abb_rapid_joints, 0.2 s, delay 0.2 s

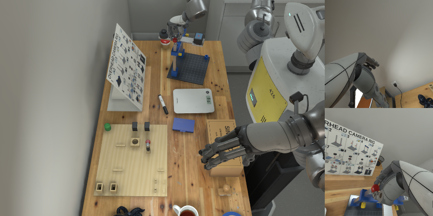R joints 98 136 -116 126 -120 55 -115, 328 -586 280, -1 2 -100, 71 -71 -2, 13, tips 15 30 133, 25 63 135, 6 55 134, -11 47 60. L joints 62 106 5 133 -87 88 -122, 384 287 659, 49 3 -87, -87 -1 -49, 104, tips 9 10 133, 25 -112 135, 6 -113 135, -11 -113 131. Torso joints 925. Base. Camera 571 541 1229, -9 -58 -81, -99 16 0
T_ROB_R: MoveAbsJ [98.1,136.3,-115.9,126.2,-120.4,55.1,-114.9], vmax, fine, tool0;
T_ROB_R: g_MoveTo 12.8;
T_ROB_R: Set_thumb [15.3,30.1,133.3];
T_ROB_R: Set_index [24.9,62.9,135.3];
T_ROB_R: Set_middle [6.3,55.2,134.0];
T_ROB_R: Set_ring [-11.1,47.1,60.1];
T_ROB_L: MoveAbsJ [62.1,105.9,4.8,132.7,-87.2,87.6,-122.2], vmax, fine, tool0;
T_ROB_L: g_MoveTo 103.7;
T_ROB_L: Set_thumb [8.8,10.0,133.1];
T_ROB_L: Set_index [24.9,-112.4,134.8];
T_ROB_L: Set_middle [6.5,-112.6,135.3];
T_ROB_L: Set_ring [-11.3,-113.2,131.3];
Set_torso [924.8];
Set_base [0.0,0.0,0.0];

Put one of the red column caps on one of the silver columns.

T_ROB_R: MoveAbsJ [98.0,136.2,-116.4,126.1,-120.8,54.6,-114.5], vmax, fine, tool0;
T_ROB_R: g_MoveTo 0.4;
T_ROB_R: Set_thumb [10.3,51.1,127.3];
T_ROB_R: Set_index [23.1,49.2,130.4];
T_ROB_R: Set_middle [6.0,50.1,131.2];
T_ROB_R: Set_ring [-11.1,46.5,60.0];
T_ROB_L: MoveAbsJ [62.2,106.0,4.6,132.7,-87.2,87.5,-122.2], vmax, fine, tool0;
